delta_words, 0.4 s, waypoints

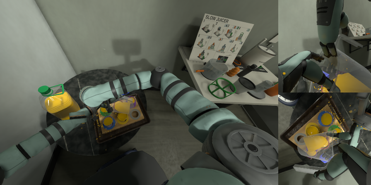R -36 498 276, 77 37 51, -47 88 7, 44, tips 12 12 105, 17 67 106, 4 70 106. L -83 572 276, 79 58 22, 0 36 -93, 81, tips 12 7 104, 17 -91 103, 4 -94 103. Base. Head -29 39. Camera 1171, 14 83 54, 99 -17 0

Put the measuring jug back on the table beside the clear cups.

R up 2 near 1 tipaway 0 close 15t505534490i500476495m500483496 L down 3 tipnear 1 close 1t500527484i501499499m495475488 B500500500 E501500
